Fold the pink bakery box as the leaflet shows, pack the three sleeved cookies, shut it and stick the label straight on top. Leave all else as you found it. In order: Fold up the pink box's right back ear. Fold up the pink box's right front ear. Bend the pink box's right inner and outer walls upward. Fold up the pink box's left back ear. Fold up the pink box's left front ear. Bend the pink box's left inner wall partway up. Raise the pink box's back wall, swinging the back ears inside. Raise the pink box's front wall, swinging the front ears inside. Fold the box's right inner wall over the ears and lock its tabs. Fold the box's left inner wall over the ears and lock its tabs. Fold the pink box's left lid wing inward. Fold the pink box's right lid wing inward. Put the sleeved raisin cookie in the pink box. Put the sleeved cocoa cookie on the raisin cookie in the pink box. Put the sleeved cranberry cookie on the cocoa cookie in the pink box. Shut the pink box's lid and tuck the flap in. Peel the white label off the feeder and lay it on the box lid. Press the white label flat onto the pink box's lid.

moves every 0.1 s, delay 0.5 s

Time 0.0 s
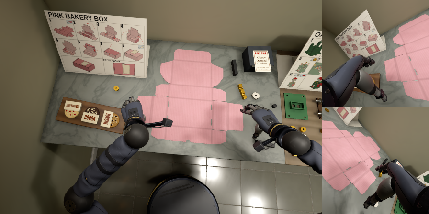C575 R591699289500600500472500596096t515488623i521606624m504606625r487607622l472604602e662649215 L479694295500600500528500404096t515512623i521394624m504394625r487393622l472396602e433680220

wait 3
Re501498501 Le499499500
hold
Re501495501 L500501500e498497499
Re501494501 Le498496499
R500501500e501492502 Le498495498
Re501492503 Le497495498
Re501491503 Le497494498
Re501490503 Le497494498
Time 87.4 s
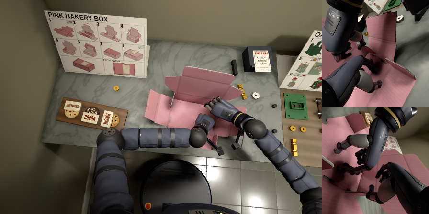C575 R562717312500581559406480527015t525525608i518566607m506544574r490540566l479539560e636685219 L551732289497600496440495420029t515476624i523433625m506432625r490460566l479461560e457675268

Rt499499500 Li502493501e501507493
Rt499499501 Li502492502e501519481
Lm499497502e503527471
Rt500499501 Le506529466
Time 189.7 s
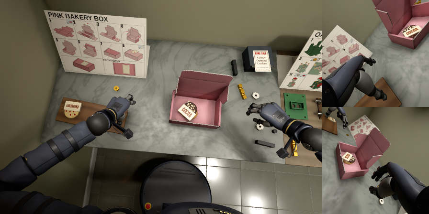C575 R594694296484597520441474576022t515528625i524565625m506565625r490540566l479540559e667646207 L460708302500600500458500409096t515510623i524396625m506396625r490460566l478461560e397631229

L445501507500493501500
L445502507500493501500
L445502508500493500500
L446501508500493500500
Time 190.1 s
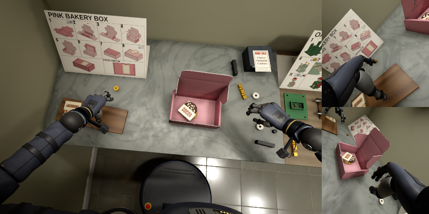C575 R594694295484597520441474576022t515528625i524565625m506565625r490540566l479540559e667646207 L437708305500600500468500405096t515510623i524396625m506396625r490460566l478461560e395622221

L450501507500493500500
L468501504
hold
hold
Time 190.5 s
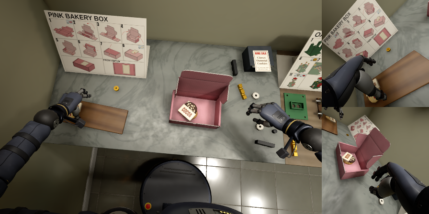C575 R594694295484597520441474576022t515528625i524565625m506565625r490540566l479540559e667646207 L413709308500600500479500402096t515510623i524396625m506396625r490460566l478461560e394619218

hold
hold
L499520500500499500500
L498539500
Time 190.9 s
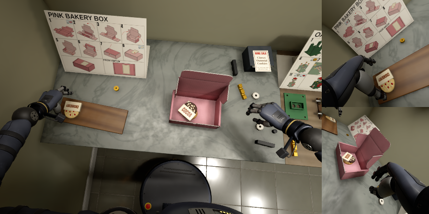C575 R593694296484597520441474576022t515528625i524565625m506565625r490540566l479540559e667646207 L396710310501600500486500401096t515510623i524396625m506396625r490460566l478461560e395620219

L500541499
L499531500
L500524500
L501519499
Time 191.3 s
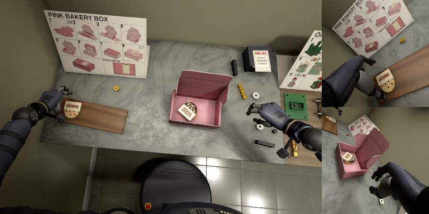C575 R594694295484597520441474576022t515528625i524565625m506565625r490540566l479540559e667646207 L396710310500600500486500401096t515510623i524396625m506396625r490460566l478461560e395620219

L500511499
hold
hold
L500500500t500492501i500504500m500504500
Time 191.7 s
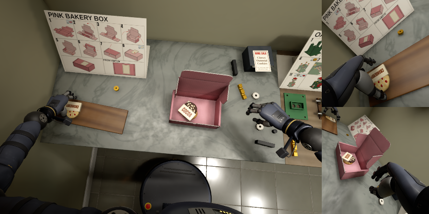C575 R593694296484597520441474576022t515528625i524565625m506565625r490540566l479540559e667646207 L395725310500600500487500401096t515510623i524396625m506396625r490460566l478461560e396628224

Lt500491501i500505501m500505500
Lt500492501i500504500m500505500
Lt500494500i500500499m500505500
Lt500495500m500505500
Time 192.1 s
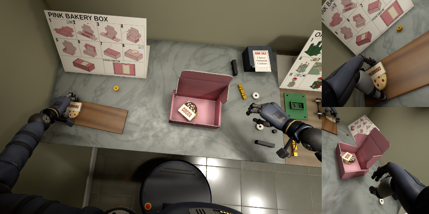C575 R594694296484597520441474576022t515528625i524565625m506565625r490540566l479540559e667646207 L395730310500600500487500401096t515510623i524396625m506396625r490460566l478461560e396631226

Lt500499500i500493498m500501500
Lt500496501i500496499m500502501l501500499
Lt500491501i500499500m500504500r500500497l501500497
Lt500487501i500503501m500507500
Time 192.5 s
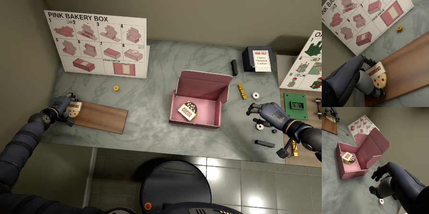C575 R594694295484597520441474576022t515528625i524565625m506565625r490540566l479540559e667646207 L395730310500600500487500401085t515502624i524403627m506400625r490460566l478461560e396631226

Lr500500497l501500497
Lr500500497l501499498
Ll501499498
Lr500500497l500500498
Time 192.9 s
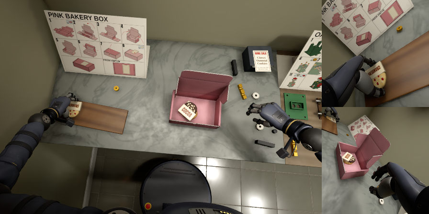C575 R594694295484597520441474576022t515528625i524565625m506565625r490540566l479540559e667646207 L395730310500600500487500401083t515499625i524400626m506402625r490460566l479461559e396631226

Ll500500498
L501499500r500499497l500500498
L502489500
L503477500i500503501m500506500r500499498l500499498
L503470500
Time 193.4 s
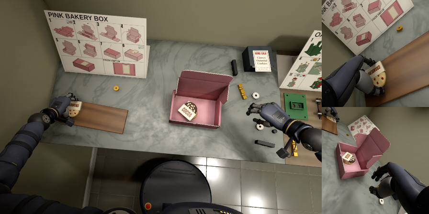C575 R594694295484597520441474576022t515528625i524565625m506565625r490540566l479540559e667646207 L395730310500600499487500401079t515496625i524401626m506403625r490460561l479460555e396631226

L504471499
L503482500r500499499l500499499
L501494500500500500500
hold
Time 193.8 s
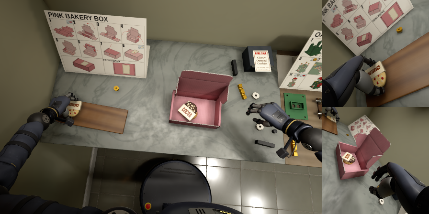C575 R593694296484597520441474576022t515528625i524565625m506565625r490540566l479540559e667646207 L396727310500600500487500401078t515495625i524401626m506404625r490459558l479460553e396630225

Lr500499499
L502498499
L510485495500501500500
L521474491500502500500
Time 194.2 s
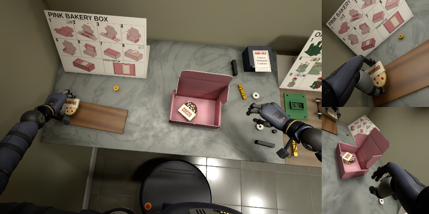C575 R594694295484597520441474576022t515528625i524565625m506565625r490540566l479540559e667646207 L397717309500600500487500401078t515495625i524401627m506404625r490459557l478459551e395623221

L535478490500504500500
L546491491500506500500
L551498494500507500500
L552499495500507500500
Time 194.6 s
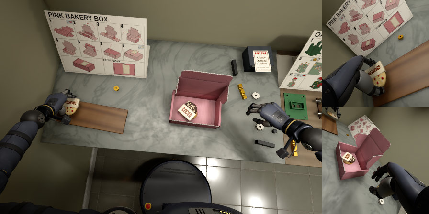C575 R593694296484597520441474576022t515528625i524565625m506565625r490540566l479540559e667646207 L397717310500600500487500401078t515495625i524401627m506404625r490458556l478458551e395623221

L552499494500507500500
L552498494500507499500
L552498494500507499500
L552498494500507500500
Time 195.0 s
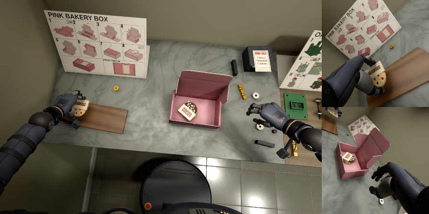C575 R594694295484597520441474576022t515528625i524565625m506565625r490540566l479540559e667646207 L413709306500600500480500402078t515495625i524401627m506404625r490458556l478458551e394617217

L552498494500508500500
L552498494500508500500
L552498494500507500500
L552498494500507499500
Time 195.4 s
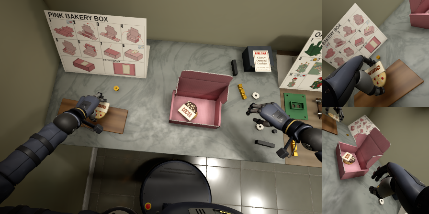C575 R594694295484597520441474576022t515528625i524565625m506565625r490540566l479540559e667646207 L436709303500600500470500405078t515495625i524401627m506404625r490458556l478458551e395620219

L551498493500507499500
L551498493500507500500e514527526
L552499494500507500500
L552499494500507500500
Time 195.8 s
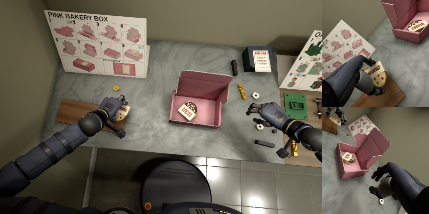C575 R594694296484597520441474576022t515528625i524565625m506565625r490540566l479540559e667646207 L455708301500600500461500408078t515495625i524401627m506404625r490458556l478458551e396627225

L552500493499507500500
L551500493500507500500
L551501493500508500500
L552500493500508500500
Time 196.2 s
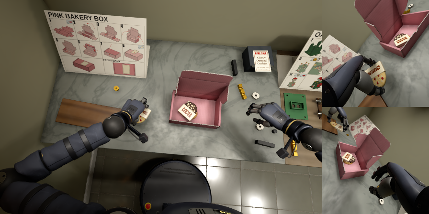C575 R594694295484597520441474576022t515528625i524565625m506565625r490540566l479540559e667646207 L480707298500600500450500413078t515495625i524401627m506404625r490458556l478458551e400639234

L551501495500507500500e538523529
L548502499500506500500e538518527
L542503512500504499500e537513525
L535504525500503499500
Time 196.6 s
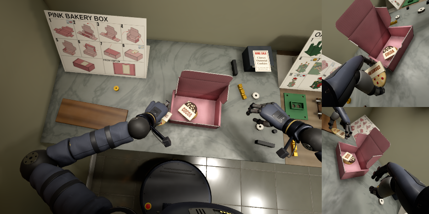C575 R594694296484597520441474576022t515528625i524565625m506565625r490540566l479540559e667646207 L503707296500600500441500419078t515495625i524401627m506404625r490458556l478458551e411653247

L527510532
L520517532
L511525520
L504530508
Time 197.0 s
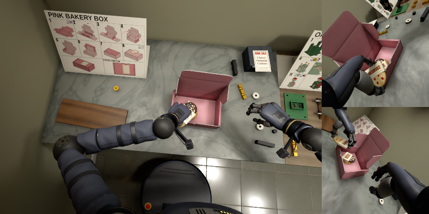C575 R594694296484597520441474576022t515528625i524565625m506565625r490540566l479540559e667646207 L524708295500600500434499425078t515495625i524401627m506404625r490458556l478458551e426663259

L499529501
L498523499501500500500t500494500i500502500m500504500
L499513500t500498500i500501500m500501500
Lt500501500i500499500m500499500
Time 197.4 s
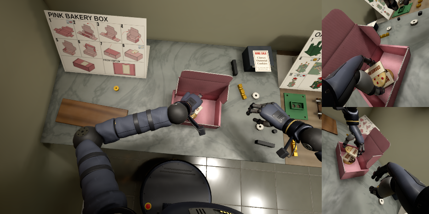C575 R594694296484597520441474576022t515528625i524565625m506565625r490540566l479540559e667646207 L534712307500600499432499427078t515495625i524401627m506404625r490458556l478458551e440667267

L500500500t500502500i500498499m500498500
Lt500503500m500497500
Lt500503500i500499500m500496500
Lt500507500i500498500r500501502l500501501
